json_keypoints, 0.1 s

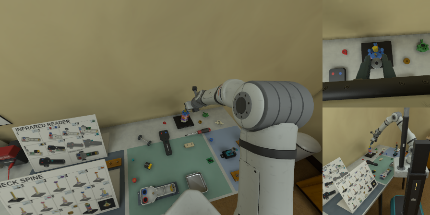R 488 523 199, 23 46 -86, 90 -43 1, 23. Base. Head 50 46. Camera -24 212 796, 45 53 -72, 77 -64 0
{"arm": {"points": [460.3, 468.4, 302.3, 468.1, 532.7, 199.0, 506.9, 514.0, 199.3]}, "base": [0.0, 0.0, 0.000], "head": [0.873, 0.805]}

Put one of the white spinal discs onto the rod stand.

{"arm": {"points": [459.4, 469.4, 298.6, 470.0, 532.7, 195.4, 504.3, 516.0, 195.8]}, "base": [0.3, 0.0, 0.000]}
